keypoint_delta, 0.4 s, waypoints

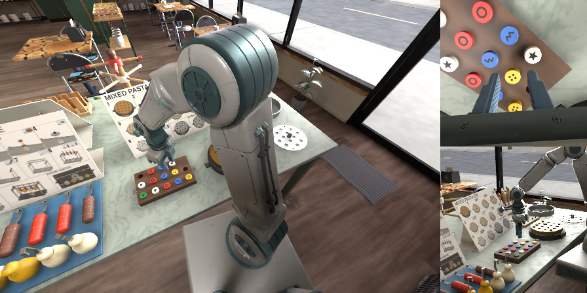R -210 540 354, 0 100 -1, 33 0 94, 35. Camera 628, 0 77 64, 100 0 0

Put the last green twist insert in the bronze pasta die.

R415514390501501500500501500
